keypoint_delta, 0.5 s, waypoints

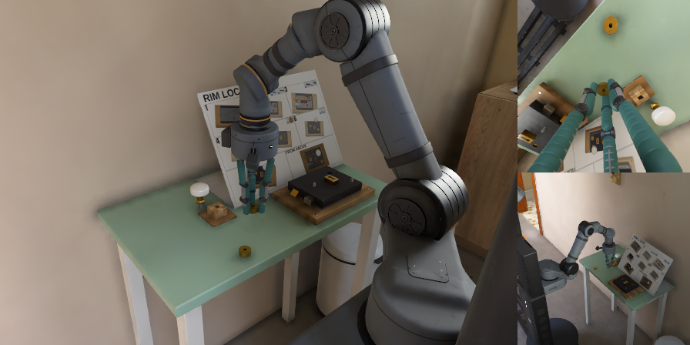R -7 502 786, -1 100 1, -75 0 -66, 25. Base. Camera 558, 1 47 88, 100 -1 0

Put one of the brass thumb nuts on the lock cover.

R558456517457493534508501526
